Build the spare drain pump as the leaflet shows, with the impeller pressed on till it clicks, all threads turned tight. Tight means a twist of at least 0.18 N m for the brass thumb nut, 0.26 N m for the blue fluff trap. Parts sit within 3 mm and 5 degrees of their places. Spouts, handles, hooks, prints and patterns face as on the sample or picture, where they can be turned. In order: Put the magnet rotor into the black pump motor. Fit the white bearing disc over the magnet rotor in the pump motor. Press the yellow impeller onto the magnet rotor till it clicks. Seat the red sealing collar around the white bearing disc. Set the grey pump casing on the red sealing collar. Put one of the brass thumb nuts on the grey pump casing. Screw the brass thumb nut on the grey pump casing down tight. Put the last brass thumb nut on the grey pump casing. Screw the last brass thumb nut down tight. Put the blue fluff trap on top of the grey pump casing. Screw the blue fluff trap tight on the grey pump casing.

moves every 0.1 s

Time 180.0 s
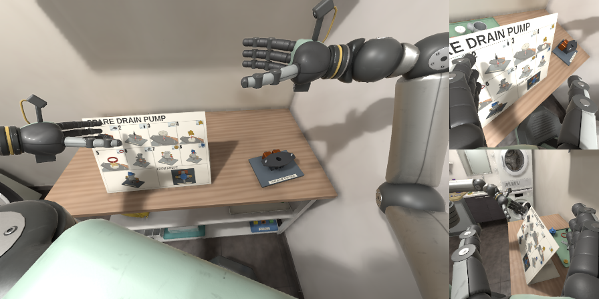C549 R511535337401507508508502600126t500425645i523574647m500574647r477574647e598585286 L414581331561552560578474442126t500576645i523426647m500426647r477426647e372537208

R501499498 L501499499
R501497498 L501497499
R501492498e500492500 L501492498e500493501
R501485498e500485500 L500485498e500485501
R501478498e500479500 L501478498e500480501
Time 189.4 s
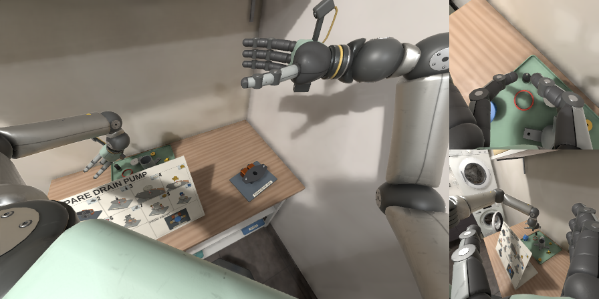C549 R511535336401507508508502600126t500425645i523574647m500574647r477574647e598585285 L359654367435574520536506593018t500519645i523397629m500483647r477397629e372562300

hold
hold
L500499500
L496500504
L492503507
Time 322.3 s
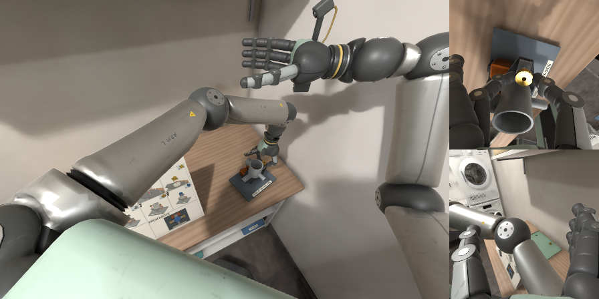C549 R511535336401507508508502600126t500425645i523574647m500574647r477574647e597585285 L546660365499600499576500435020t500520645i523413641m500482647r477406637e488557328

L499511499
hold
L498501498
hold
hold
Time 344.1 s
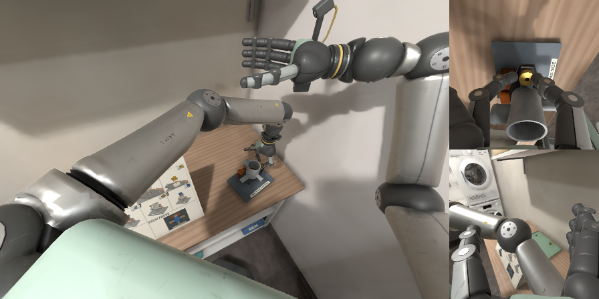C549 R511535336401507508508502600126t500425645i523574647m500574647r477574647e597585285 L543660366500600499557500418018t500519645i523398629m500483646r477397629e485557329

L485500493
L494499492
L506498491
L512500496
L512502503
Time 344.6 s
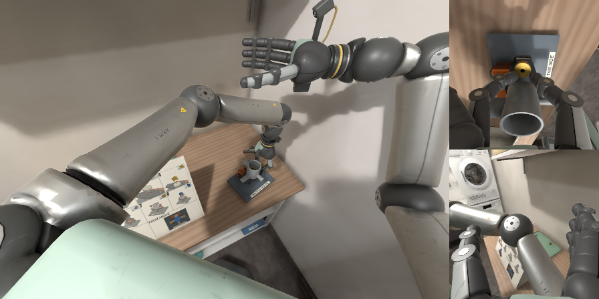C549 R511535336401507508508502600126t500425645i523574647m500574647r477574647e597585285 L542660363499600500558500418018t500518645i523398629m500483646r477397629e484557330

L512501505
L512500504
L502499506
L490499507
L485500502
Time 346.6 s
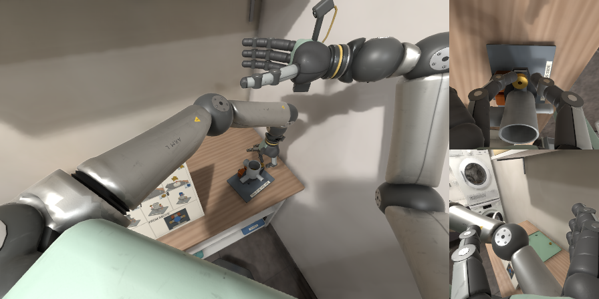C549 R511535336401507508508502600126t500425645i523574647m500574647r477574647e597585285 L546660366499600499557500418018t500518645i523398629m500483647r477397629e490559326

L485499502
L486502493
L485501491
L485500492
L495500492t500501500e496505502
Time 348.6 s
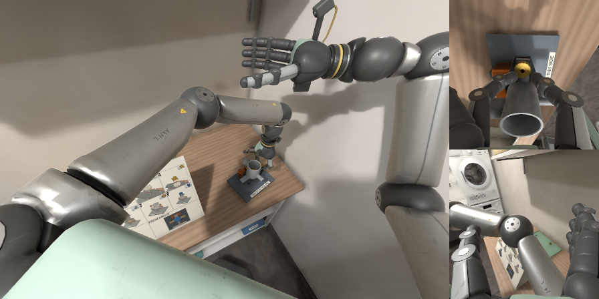C549 R511535336401507508508502600126t500425645i523574647m500574647r477574647e597585285 L543660363499600500558500418018t500519645i523398629m500483646r477397629e483558330

L512502505
L512501504
L502499505
L490498507
L484499502
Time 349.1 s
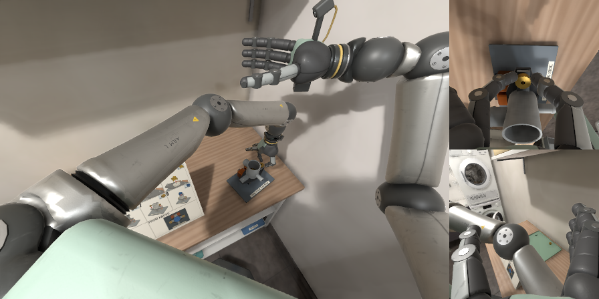C549 R511535336401507508508502600126t500425645i523574647m500574647r477574647e597585285 L545660366499600499557500418018t500519645i523398629m500483646r477397629e488559327

L485502493
L485501491
L485501493t500499499
L495500492
L507498491
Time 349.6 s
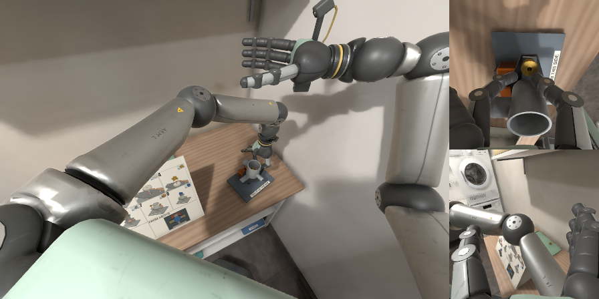C549 R511535336401507508508502600126t500425645i523574647m500574647r477574647e598585285 L540660364500600499558500418018t500518645i523398629m500483646r477397629e481557332

L512500496
L511502503
L512501505
L512501504
L502499506
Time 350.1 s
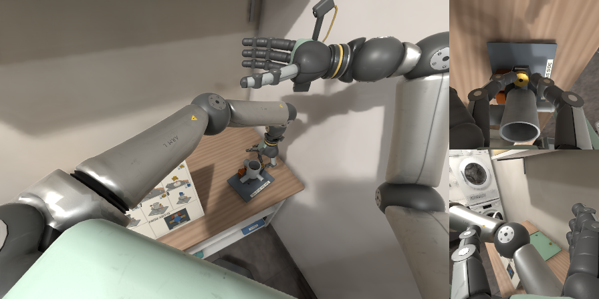C549 R511535336401507508508502600126t500425645i523574647m500574647r477574647e597585285 L547660365499600499558500418018t500518644i523398629m500482647r477397629e490560326

L490498507
L484499502
L486502493
L485501491t500501501
L484501493
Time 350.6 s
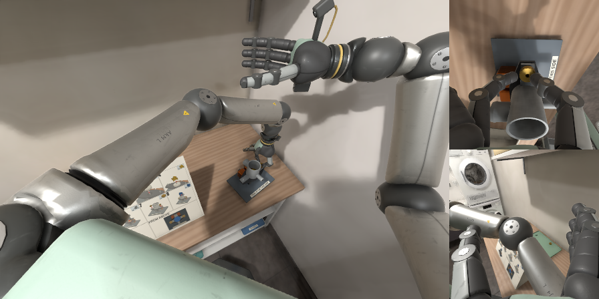C549 R511535336401507508508502600126t500425645i523574647m500574647r477574647e597585285 L541660365500600500557500418017t500518644i523398629m500483646r477397629e483558331

L489501496
hold
hold
hold
L505498494
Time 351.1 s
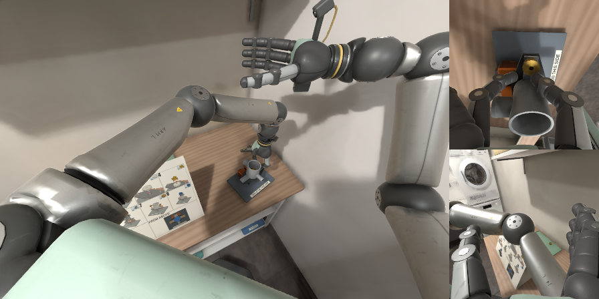C549 R511535336401507508508502600126t500425645i523574647m500574647r477574647e597585285 L539660365499600499557500418018t500519645i523398629m500483646r477397629e480557332

L511498491
L512500496
L510502504
L512501505
L512500504
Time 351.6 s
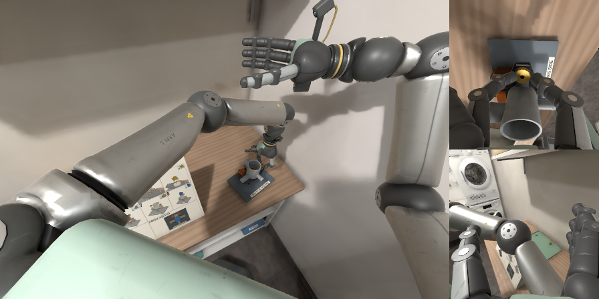C549 R511535336401507508508502600126t500425645i523574647m500574647r477574647e598585285 L545660365499600500558500418019t500519645i523398629m500482646r477397629e488559328

L502499506
L490498507
L484499502
L485502493
L485501491
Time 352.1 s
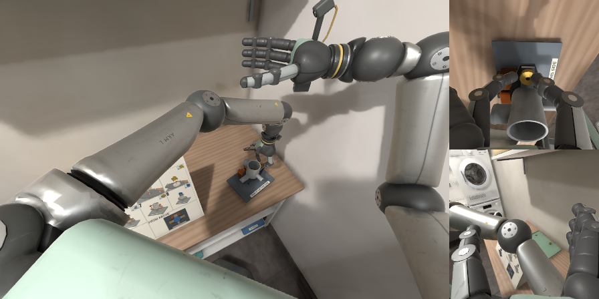C549 R511535336401507508508502600126t500425645i523574647m500574647r477574647e597585285 L543660367500600499557500418018t500519645i523398629m500483646r477397629e484558329

L486501492
L496500491
L507499491
L512499496
L511501503
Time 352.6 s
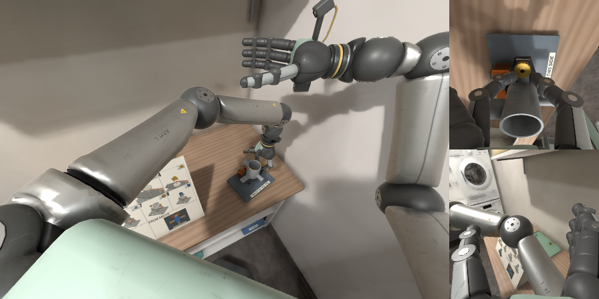C549 R511535336401507508508502600126t500425645i523574647m500574647r477574647e597585285 L543660363499600499558500418019t500519645i523398629m500483646r477397629e483558330

L512501505
L511501504
L502500506
L490498507
L484499502
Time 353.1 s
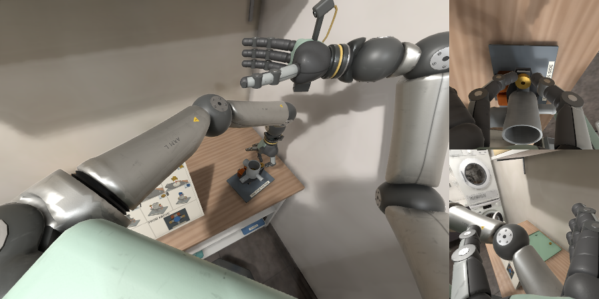C549 R511535336401507508508502600126t500425645i523574647m500574647r477574647e597585285 L546660366499600499557500418018t500519645i523398629m500483646r477397629e488559327

L485501494
L485501491
L485500492
L495500491
L508498491t500499499
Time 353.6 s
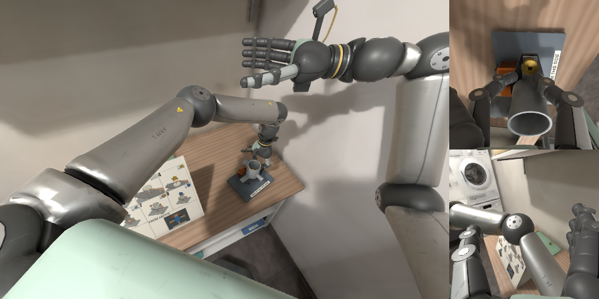C549 R511535336401507508508502600126t500425645i523574647m500574647r477574647e598585285 L540660364500600500558500418018t500519645i523398629m500483646r477397629e480557332

L513499496
L511501504
L512502505
L511501504
L502499506
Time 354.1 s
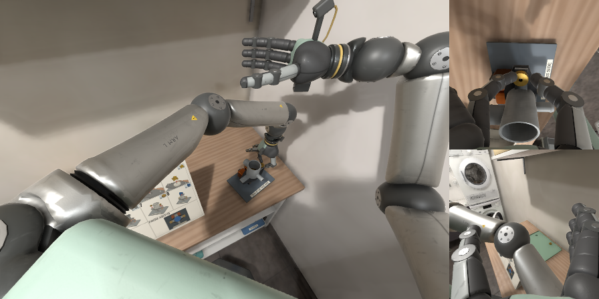C549 R511535336401507508508502600126t500425645i523574647m500574647r477574647e597585285 L546660365499600500558500418018t500518644i523398629m500482646r477397629e490559327

L490498507
L485499502
L485502493t500501501
L485501491
L485501492
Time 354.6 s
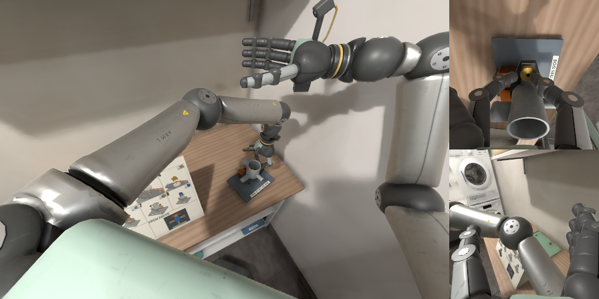C549 R511535336401507508508502600126t500425645i523574647m500574647r477574647e597585285 L541660365500600500557500418017t500518644i523398629m500483646r477397629e482558331

L490501496
L495500498
hold
hold
hold
hold
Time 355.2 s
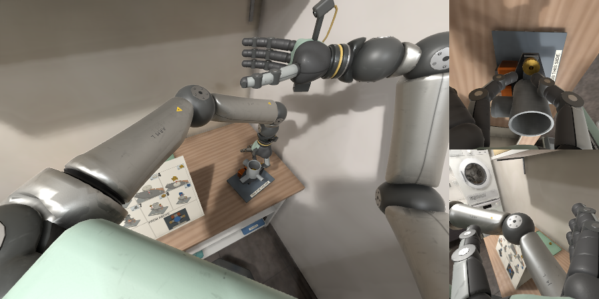C549 R511535336401507508508502600126t500425645i523574647m500574647r477574647e597585285 L539660364499600499557500418018t500519645i523398629m500483646r477397629e480557332

L504499499500490500500t500504500m500496500
L510499499500481500500t500507500m500494500
L510504499500482500500t500508500m500494500
L506509499500488500500
L502507498500493500500t500502500
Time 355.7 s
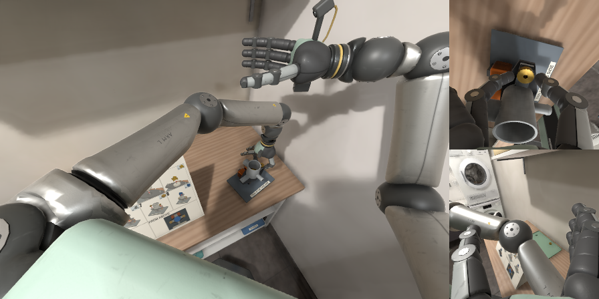C549 R511535336401507508508502600126t500425645i523574647m500574647r477574647e597585285 L542662365499600499574500433029t500525645i523398629m500478647r477397629e485561329

Lt500499500
hold
hold
Lt500498500m500502500
Lt500495500m500505500
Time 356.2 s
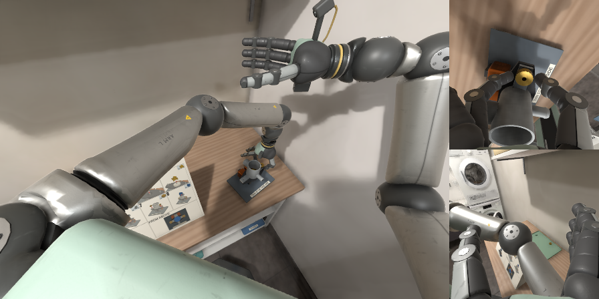C549 R511535336401507508508502600126t500425645i523574647m500574647r477574647e597585285 L543663364499600499576500436029t500524645i523398629m500477647r477397629e485561329

Lt500494500
Lt500494500m500505500
Lt500494500m500505500
Lt500493498i500500501m500510497r500501501
Lt500481491i500502502m500528486r500505504
Lt500471484i500506505m500542473r500506505
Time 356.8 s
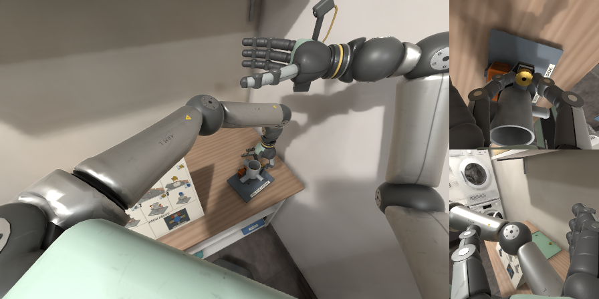C549 R511535336401507508508502600126t500425645i523574647m500574647r477574647e597585285 L543663364499600499576500435018t500519645i523398630m500482646r477400631e485561329

Lt500470483i500506505m500543472r500506505
Lt500469482i500506505m500545470r500506505
L498499499500501500500t500469482i500506505m500545469r500506505
L498500499500507500500i500507505m500546469r500507505
L498500499500515500500i500507505r500507504
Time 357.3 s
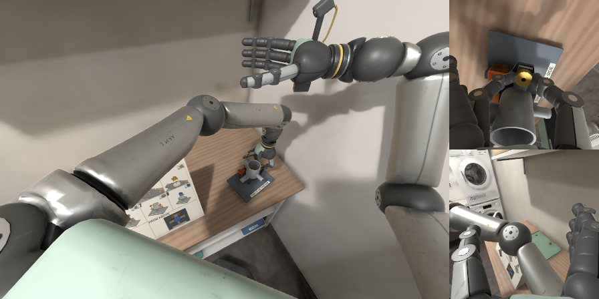C549 R511535336401507508508502600126t500425645i523574647m500574647r477574647e597585285 L543663364499600499571500430017t500518644i523408637m500483646r477409638e485561329

L498500499500521500500i500507504r500507504
L498500499500525500500i500507504r500507504
L498500499500527499500t500469483i500507504r500507504
L498501499500526499500i500507504r500507503
L498501500500520500500
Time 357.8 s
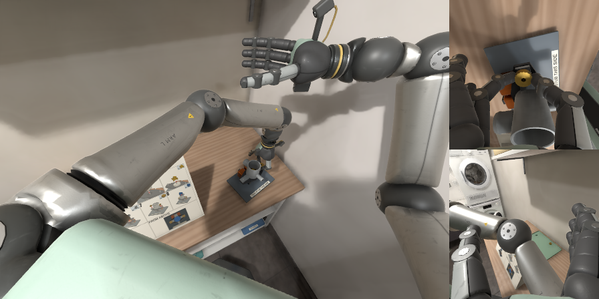C549 R511535336401507508508502600126t500425645i523574647m500574647r477574647e597585285 L543663365499600499533500406017t500517644i523418643m500483646r477420644e486558329

L498501500500512500500i500504502r500504502
L498501499500506500500
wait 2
Li500502500
Lt500476488i500501500m500537479
L498500499t500491497m500514495
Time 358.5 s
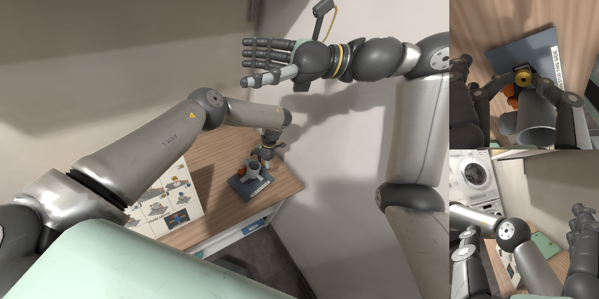C549 R511535336401507508508502600126t500425645i523574647m500574647r477574647e597585285 L543663365499600500525500403018t500518644i523422645m500482646r477422645e487557329

Lt500501500i500498500m500500501
L499499499m500499500
L499499499500498500500
L498499499500489500500t500500499m500500499
L498499499500479500500t500502500m500498500
L498498499500469499500t500503500m500497500
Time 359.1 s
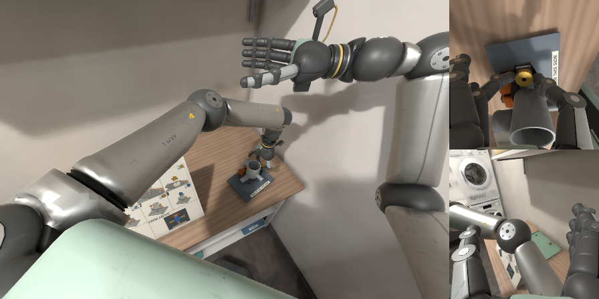C549 R511535336401507508508502600126t500425645i523574647m500574647r477574647e597585285 L543663364499600499545500411024t500521644i523420645m500479646r477422645e486558328

L499498499500465499500m500497500
L498498499500470500500m500499500
L498499498500480500500i500495497r500494497
L498499499500490500500t500501500i500489493m500499500r500486492
Lt500501500i500487492r500483490
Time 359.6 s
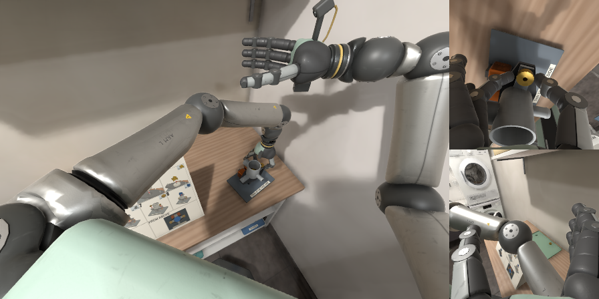C549 R511535336401507508508502600126t500425645i523574647m500574647r477574647e597585285 L543663365499600499576500435028t500523645i523414641m500477646r477414641e485560329

L499499498t500501500i500487491r500487491
Lt500501500i500488491r500488491
Li500490493r500491493
Lr500494496
Lt500497500i500496497m500503500r500496497
Lt500496500m500504500
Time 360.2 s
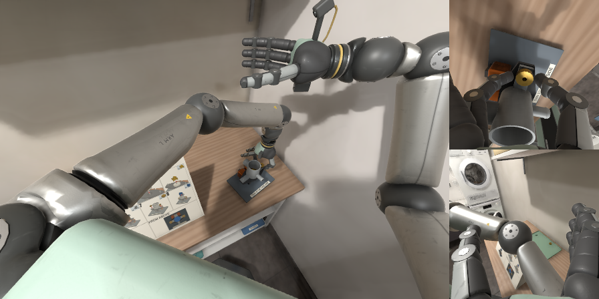C549 R511535336401507508508502600126t500425645i523574647m500574647r477574647e597585285 L543663364499600499576500435029t500524645i523398630m500477646r477398630e485560329

Lt500496500m500504500
Lt500496500m500504500
Lt500501500m500504500
Lt500501500m500501500
Lt500488496i500502502m500518493r500502502
Lt500475489i500505504m500535481r500505504
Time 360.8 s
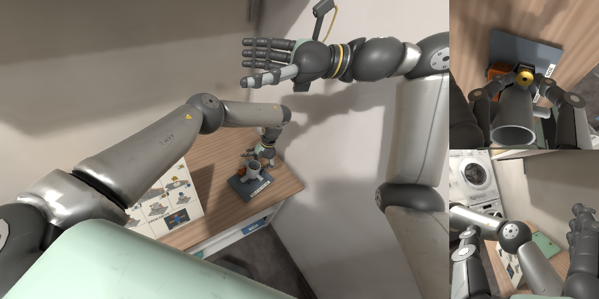C549 R511535336401507508508502600126t500425645i523574647m500574647r477574647e597585285 L543663365499600499576500435021t500521645i523397629m500482646r477397629e485560329

Lt500467482i500508506m500545469r500508506
Li500507505m500543470r500507505
Li500506505m500544470r500506505
Lt500469483i500507504r500507504
L498499499500504500500i500507504r500507504
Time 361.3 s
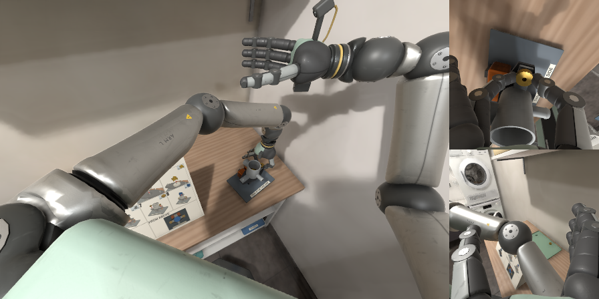C549 R511535336401507508508502600126t500425645i523574647m500574647r477574647e597585285 L543663364499600499575500434017t500519644i523409638m500484645r477409638e485560329

L498500499500511500500i500507504r500507504
L499500499500518500500i500507504r500507504
L499500499500523500500
L498500499500526500500i500507504r500507504
L498501499500527499500i500506503r500506503
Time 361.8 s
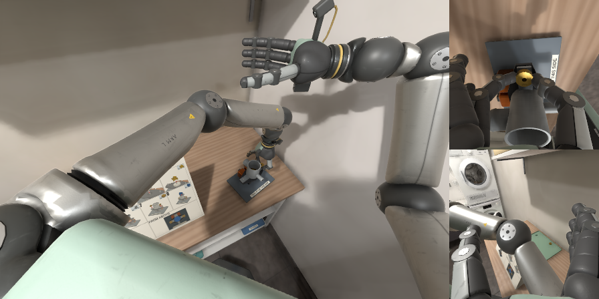C549 R511535336401507508508502600126t500425645i523574647m500574647r477574647e597585285 L543663365499600499545500411017t500519644i523419644m500484645r477418643e487558329

L498501499500524499500
L498501499500516500500
L498501499500509500500
hold
hold
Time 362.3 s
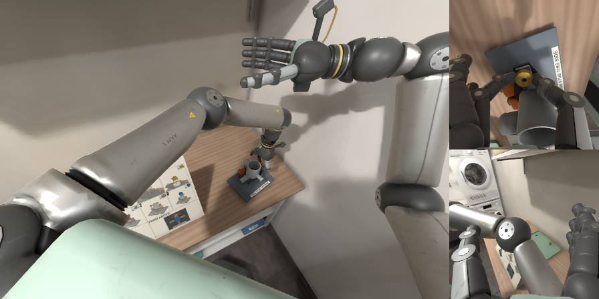C549 R511535336401507508508502600126t500425645i523574647m500574647r477574647e597585285 L543663365499600500526500403017t500519644i523422645m500484645r477422645e487556329

L499501499500504500500
L499501499500506500500
L498500499500504500500
hold
L498501499
hold
Lt500476489m500536480
L498500499t500491497m500513495
